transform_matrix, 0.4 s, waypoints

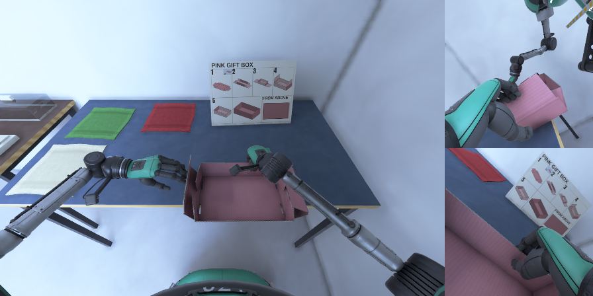R 489 -109 54, 17 0 -99, 98 11 17, 0, tips 16 37 123, 22 51 124, 4 50 124, -13 49 122, -28 51 109. L 381 152 107, 0 -66 -76, 0 76 -66, 66, tips 15 -6 125, 21 -87 125, 4 -87 125, -13 -87 122, -27 -90 109. Base. Head 0 44. Camera 111 0 576, 67 0 -74, 0 -100 0
right matrix: -0.112 0.979 0.168 0.489 0.994 0.113 -0.001 -0.109 -0.020 0.167 -0.986 0.054; gripper: 0.000; thumb: 0.016 0.037 0.123; index: 0.022 0.051 0.124; middle: 0.004 0.050 0.124; ring: -0.013 0.049 0.122; little: -0.028 0.051 0.109
left matrix: -1.000 -0.005 -0.002 0.381 -0.002 0.755 -0.655 0.152 0.004 -0.655 -0.755 0.107; gripper: 0.066; thumb: 0.015 -0.006 0.125; index: 0.021 -0.087 0.125; middle: 0.004 -0.087 0.125; ring: -0.013 -0.087 0.122; little: -0.027 -0.090 0.109
base: 0.000 0.000 0.000
head: 0.000 0.769

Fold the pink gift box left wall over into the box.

right matrix: -0.102 0.961 0.258 0.484 0.994 0.107 -0.003 -0.109 -0.030 0.256 -0.966 0.052; thumb: 0.016 0.053 0.117; index: 0.021 0.043 0.121; middle: 0.004 0.046 0.121; ring: -0.012 0.045 0.120; little: -0.026 0.049 0.108
left matrix: -1.000 -0.005 -0.002 0.382 -0.002 0.755 -0.655 0.152 0.004 -0.655 -0.755 0.107; index: 0.020 -0.087 0.126; middle: 0.004 -0.087 0.126; ring: -0.013 -0.088 0.122
head: 0.003 0.767
